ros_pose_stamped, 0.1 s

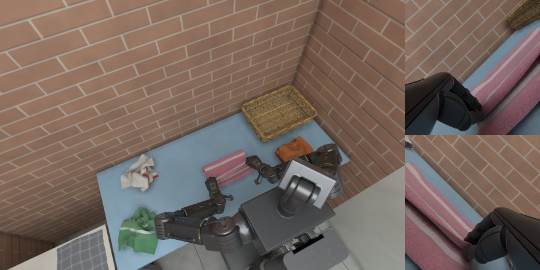R 423 -120 33, 43 8 -90, 89 16 43, 0, tips 12 30 105, 18 42 106, 5 42 105, -11 38 103, -23 40 92. L 410 119 35, 44 -8 -90, -88 16 -44, 0, tips 14 -28 104, 18 -41 105, 4 -40 105, -10 -38 102, -23 -40 92. Base. Camera -35 286 1328, 50 -16 -85, -42 -91 -7
right_pose: {position: {x: 0.4234, y: -0.1200, z: 0.0335}, orientation: {x: 0.625, y: 0.748, z: 0.172, w: 0.141}}
right_gripper: {position: 0.0000}
right_thumb: {thumb_x: 0.0123, thumb_y: 0.0301, thumb_z: 0.1048}
right_index: {index_x: 0.0177, index_y: 0.0424, index_z: 0.1056}
right_middle: {middle_x: 0.0052, middle_y: 0.0418, middle_z: 0.1052}
right_ring: {ring_x: -0.0106, ring_y: 0.0380, ring_z: 0.1025}
right_little: {little_x: -0.0234, little_y: 0.0402, little_z: 0.0919}
left_pose: {position: {x: 0.4104, y: 0.1194, z: 0.0352}, orientation: {x: -0.626, y: 0.746, z: -0.174, w: 0.147}}
left_gripper: {position: 0.0000}
left_thumb: {thumb_x: 0.0140, thumb_y: -0.0281, thumb_z: 0.1045}
left_index: {index_x: 0.0177, index_y: -0.0407, index_z: 0.1050}
left_middle: {middle_x: 0.0041, middle_y: -0.0405, middle_z: 0.1047}
left_ring: {ring_x: -0.0104, ring_y: -0.0380, ring_z: 0.1024}
left_little: {little_x: -0.0229, little_y: -0.0397, little_z: 0.0922}
base: {forward: 0.0000, left: 0.0000, turn_left: 0.000}

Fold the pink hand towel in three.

right_pose: {position: {x: 0.4211, y: -0.1195, z: 0.0322}, orientation: {x: 0.627, y: 0.747, z: 0.171, w: 0.144}}
right_thumb: {thumb_x: 0.0128, thumb_y: 0.0306, thumb_z: 0.1032}
right_index: {index_x: 0.0178, index_y: 0.0500, index_z: 0.1056}
right_middle: {middle_x: 0.0041, middle_y: 0.0510, middle_z: 0.1047}
right_ring: {ring_x: -0.0106, ring_y: 0.0503, ring_z: 0.1025}
right_little: {little_x: -0.0240, little_y: 0.0524, little_z: 0.0924}
left_pose: {position: {x: 0.4082, y: 0.1182, z: 0.0329}, orientation: {x: -0.626, y: 0.747, z: -0.171, w: 0.145}}
left_thumb: {thumb_x: 0.0130, thumb_y: -0.0301, thumb_z: 0.1035}
left_index: {index_x: 0.0179, index_y: -0.0492, index_z: 0.1055}
left_middle: {middle_x: 0.0031, middle_y: -0.0507, middle_z: 0.1046}
left_ring: {ring_x: -0.0110, ring_y: -0.0503, ring_z: 0.1024}
left_little: {little_x: -0.0238, little_y: -0.0514, little_z: 0.0922}
base: {forward: 0.0001, left: 0.0000, turn_left: 0.000}
